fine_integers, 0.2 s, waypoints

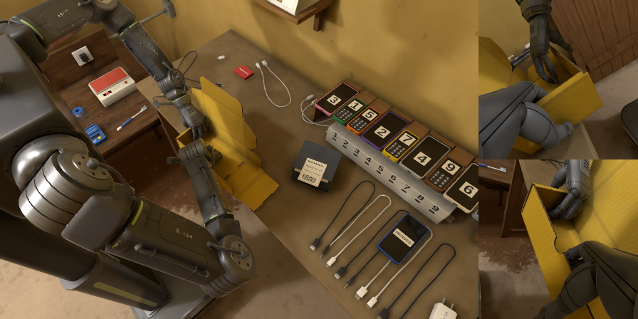R 339 -54 873, -16 -7 -98, 76 63 -17, 81, tips 13 -11 103, 17 89 104, 3 89 105, -11 90 102, -23 88 86. L 386 89 868, -15 -10 -98, -9 99 -9, 8, tips 19 -29 102, 19 -49 105, 4 -49 104, -11 -49 102, -23 -50 91. Base. Camera 167 -533 1668, 29 46 -84, 76 -64 -9
33914,-5416,87307,-12899,-27318,1981,8060,1298,-1057,10318,1730,8891,10427,332,8912,10473,-1088,9047,10215,-2348,8800,8564,38568,8893,86843,1300,-29764,1424,762,1879,-2923,10200,1888,-4944,10489,422,-4947,10354,-1067,-4870,10162,-2332,-5034,9100,0,0,0

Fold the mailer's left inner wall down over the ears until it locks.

33696,-5714,87060,-11804,-27452,2553,8060,1307,-988,10322,1790,8898,10453,679,8190,10702,-1081,9047,10218,-2341,8819,8566,38426,8531,87953,1803,-30606,1567,957,1831,-3041,10155,1988,-5344,10489,422,-5247,10354,-1067,-5170,10162,-2332,-5261,9099,-3,-7,-3
